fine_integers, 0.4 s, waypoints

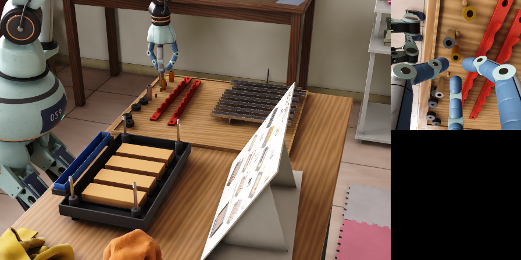R 336 203 870, 0 0 -100, 96 -27 0, 22, tips 0 -19 147, 16 9 146, -16 10 146. Base. Camera 1011 -1388 1585, -29 82 -48, 94 33 -1
33551,20262,86954,24959,19008,-7,2201,0,-1935,14656,1603,948,14633,-1647,955,14626,0,0,0

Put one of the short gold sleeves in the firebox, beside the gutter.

33568,20157,82577,24962,19012,-1,2256,0,-1958,14665,1626,973,14646,-1677,969,14639,-16,3,-1
